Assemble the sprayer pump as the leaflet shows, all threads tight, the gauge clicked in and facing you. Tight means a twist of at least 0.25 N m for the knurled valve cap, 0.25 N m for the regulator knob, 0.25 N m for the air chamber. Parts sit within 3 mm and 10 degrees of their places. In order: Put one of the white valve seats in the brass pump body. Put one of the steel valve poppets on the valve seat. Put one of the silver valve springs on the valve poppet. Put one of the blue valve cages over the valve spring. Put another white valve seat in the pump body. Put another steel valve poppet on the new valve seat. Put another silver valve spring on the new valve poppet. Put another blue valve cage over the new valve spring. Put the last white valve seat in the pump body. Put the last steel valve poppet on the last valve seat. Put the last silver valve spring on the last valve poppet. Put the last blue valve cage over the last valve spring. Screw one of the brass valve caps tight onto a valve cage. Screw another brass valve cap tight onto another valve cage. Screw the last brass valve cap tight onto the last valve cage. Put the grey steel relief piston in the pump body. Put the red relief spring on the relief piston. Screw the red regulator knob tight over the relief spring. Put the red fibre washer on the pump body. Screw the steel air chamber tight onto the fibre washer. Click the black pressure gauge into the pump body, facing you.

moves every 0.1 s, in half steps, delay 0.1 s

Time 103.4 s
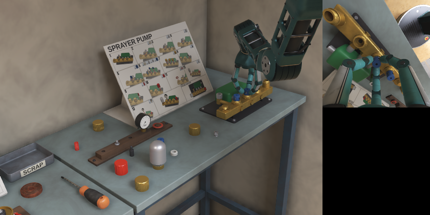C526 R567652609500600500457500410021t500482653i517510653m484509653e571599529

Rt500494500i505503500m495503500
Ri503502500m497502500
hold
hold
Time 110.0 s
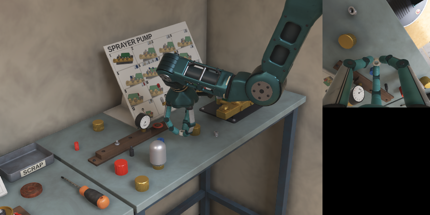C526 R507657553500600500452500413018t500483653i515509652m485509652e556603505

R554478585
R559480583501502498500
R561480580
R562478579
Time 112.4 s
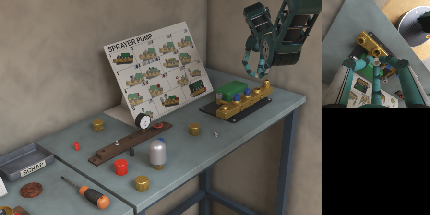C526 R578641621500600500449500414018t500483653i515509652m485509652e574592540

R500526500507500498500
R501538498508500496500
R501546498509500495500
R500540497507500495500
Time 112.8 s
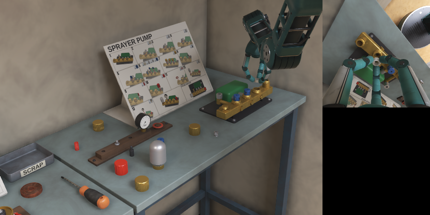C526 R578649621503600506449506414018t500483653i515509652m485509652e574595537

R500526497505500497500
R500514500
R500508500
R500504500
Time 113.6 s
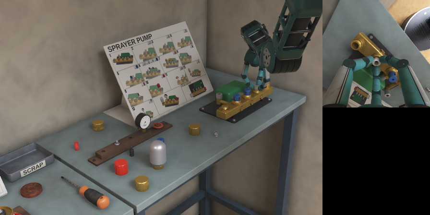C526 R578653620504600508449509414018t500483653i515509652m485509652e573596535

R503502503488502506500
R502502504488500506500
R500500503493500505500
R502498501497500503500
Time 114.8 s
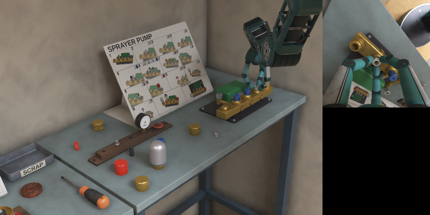C526 R578653621500600500449500414020t500482653i516509653m484509653e574593540

Rt500497500i502501500m498501500
Rt500496500i503502500m497502500
Ri502501500m498501500
hold
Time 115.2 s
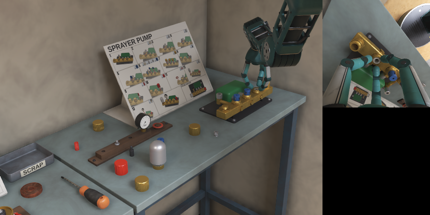C526 R578653621500600500449500414027t500478653i519511653m481511653e574593540

hold
R500498500
R497486497
R494472495t500504500i497499500m503498500
R479466485500496500500t500504499i496498499m504498499
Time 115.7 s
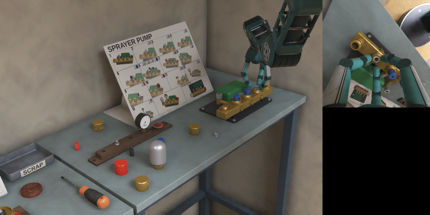C526 R578650620500600500449500414027t500478653i519511653m481511653e574593539

R460468476500490500500t500505498i494496498m506496498
R439476464498486499500t500502499i499499499m501499499
R424484454498484499500t500504499i496498498m504498498
R416488448500484500500t500499501i502501501m499501501
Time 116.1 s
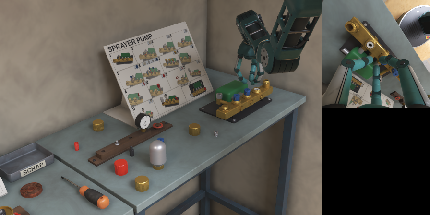C526 R565645613500600500457501410017t500483651i514508651m486508651e570597532

R412490444499482502500t500501500i498499500m502499500
R410492445499480502500t500498501i502501502m498501502
R410492445500480500500
R409494444500480500500m498501501
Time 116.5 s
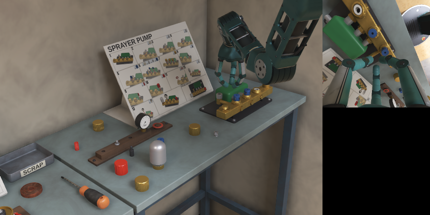C526 R546643601500600501470501404018t500482652i515509652m485509652e565600524

R409496444497480500500
R412498444497478500500
R412500444499478502500
R409500444499478502500
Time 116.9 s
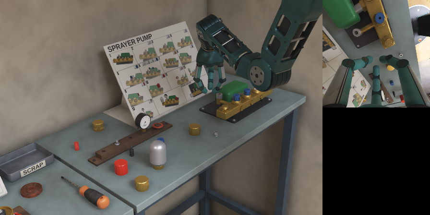C526 R526642588501600501486501401019t500482652i515509653m484509653e560601518

R409500444499478502500
R410500445499478502500
R410500445499478502500
R409500444499478502500
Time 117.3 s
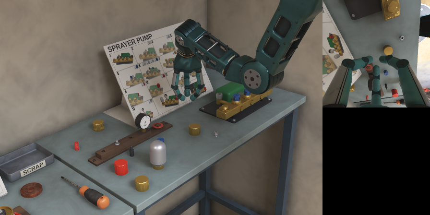C526 R506642576500600500503500400019t500482652i515509653m484509653e554600515

R410500443500478500500
R412500444500480500500
R410500445499480502500
R409498444499480502500
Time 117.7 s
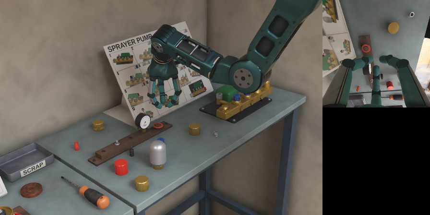C526 R486642564501600500519500402019t500482652i515509653m484509653e545597513

R409500444499482502500
R410500445499484502500
R415500446500484503500
R425506452502486501500
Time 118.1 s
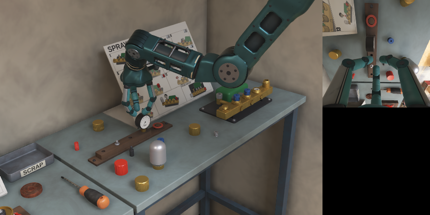C526 R466642552500600500532500405019t500482652i515509653m484509653e533592511

R437514460500488500500
R450524470499490502500
R464532478499492502500
R477536487
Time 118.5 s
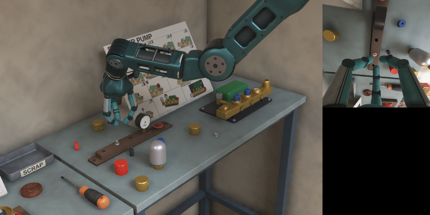C526 R455648545501600500539500408019t500482652i515509653m484509653e525586509

R489532494
R497520497
hold
hold
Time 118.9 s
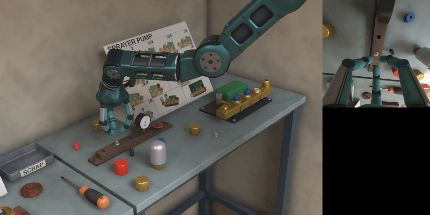C526 R453652544500600500539500408019t500482652i515509653m484509653e523585509

hold
R502516501
R502532501
R500540500
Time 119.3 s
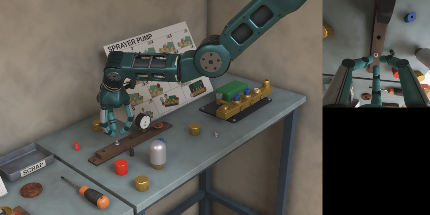C526 R454656544500600500539500408019t500482652i515509653m484509653e522584509

R500538500t500503500i497498500m503498500
R500528500t500505500i495497500m505497500
R500516500
R500506500t500505500i495497500m505497500
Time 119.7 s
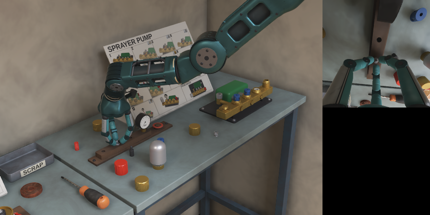C526 R454662544500600500539500408011t500486652i512507653m488507653e520582510

Rt500505500i495497500m505497500
Rt500505500i495497500m505497500
Rt500501500i498499499m502499499
Rt500503498i494497496m506497496
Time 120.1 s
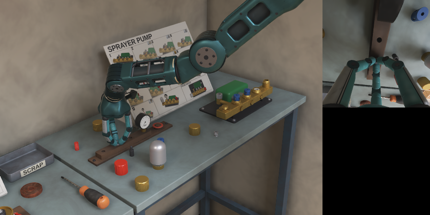C526 R454662544500600500539500408005t500489653i509505654m490506654e520582510

R500502500t500507495i490494493m510494493
Rt500509495i488493493m512493493
hold
hold
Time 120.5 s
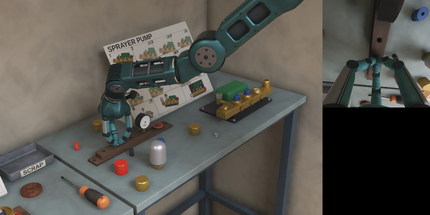C526 R454662544500600500539500408003t500490652i508505652m491505652e520582510

R500488500
R502476501
R506468502
R517464504500502500500
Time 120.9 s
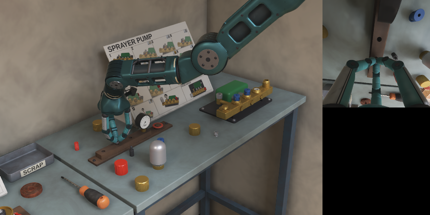C526 R454658544500600500539500408003t500490652i508505652m491505653e523584509

R539460509500506500500
R563464515500508500500
R582470520500512500500
R595476523498514499500
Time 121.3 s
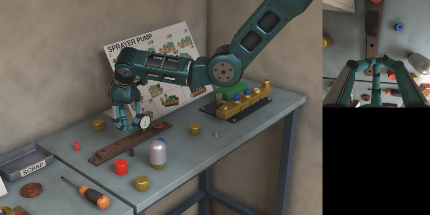C526 R466650547499600500534501406003t500490652i508505652m491505653e535594508

R601480525498516499500
R602482523501516498500
R604482525501514498500
R602482526498516499500
